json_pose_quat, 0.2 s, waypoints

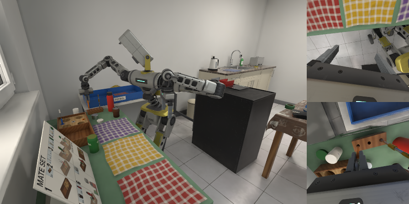R 278 -519 123, 0 0 -100, -94 34 0, 10. L 250 320 242, 0 0 -100, -64 -77 -1, 110. Base. Camera 902 746 592, -73 -58 -35, -62 78 -1
{"right": {"position": [0.278, -0.519, 0.123], "rotation": [0.001, 0.574, -0.819, 0.001], "gripper": 0.010}, "left": {"position": [0.250, 0.320, 0.242], "rotation": [0.003, -0.941, 0.338, -0.001], "gripper": 0.110}, "base": [0.000, 0.000, 0.000]}

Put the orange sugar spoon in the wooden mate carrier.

{"right": {"position": [0.282, -0.514, 0.140], "rotation": [0.000, 0.575, -0.818, 0.000], "gripper": 0.008}}
